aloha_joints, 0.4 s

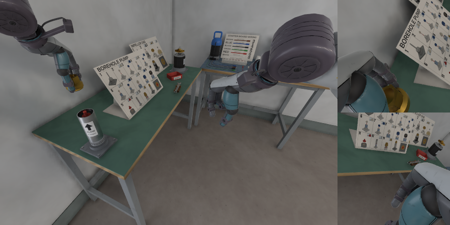R joints 129 59 -82 132 -106 73 -129, 617 -126 211, -1 1 -100, 90 43 0, 16, tips 21 33 153, 23 84 155, 9 54 93. L joints 17 132 15 117 86 -52 77, 703 389 272, 1 0 -100, -91 -41 -1, 50, tips 21 -20 153, 33 -91 155, 9 -90 155. Torso joints 329. Base. Camera 252 6 493, 80 6 -60, 7 -100 0
[0.301, 2.306, 0.266, 2.042, 1.496, -0.911, 1.339, 0.42, 0.021, -0.020, 0.153, 0.033, -0.091, 0.155, 0.009, -0.090, 0.155, 2.260, 1.031, -1.424, 2.296, -1.858, 1.276, -2.258, 0.13, 0.021, 0.033, 0.153, 0.023, 0.084, 0.155, 0.009, 0.054, 0.093, 0.329, 0.000, 0.000, 0.000]

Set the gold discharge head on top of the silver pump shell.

[0.278, 2.325, 0.318, 2.221, 1.402, -1.072, 1.708, 0.30, 0.022, -0.038, 0.150, 0.032, -0.083, 0.154, 0.009, -0.082, 0.152, 2.259, 1.031, -1.425, 2.296, -1.860, 1.276, -2.257, 0.13, 0.021, 0.033, 0.153, 0.023, 0.083, 0.155, 0.009, 0.054, 0.093, 0.329, 0.000, 0.000, 0.000]
